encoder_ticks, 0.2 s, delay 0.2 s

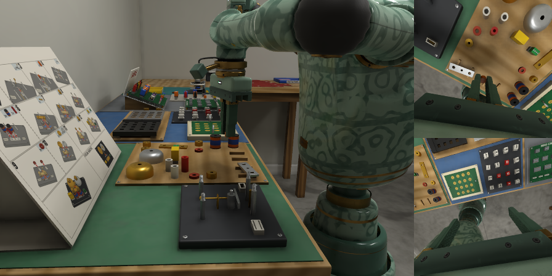R joints 131 58 -79 123 -110 144 -163, 331 -245 302, 0 0 -100, 0 -100 0, 110. L joints 103 49 -93 126 -122 107 63, 397 181 85, 0 0 -100, 35 -94 1, 13. Torso joints 295. Base. Camera 488 893 266, -6 -96 -27, -100 6 1
3536,2706,1154,3442,795,3689,188,110,3216,2600,995,3480,657,3268,2770,13,295,0,0,2048

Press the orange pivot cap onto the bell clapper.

3536,2705,1154,3442,795,3690,187,110,3246,2769,965,3471,660,3273,2588,0,295,0,0,2048
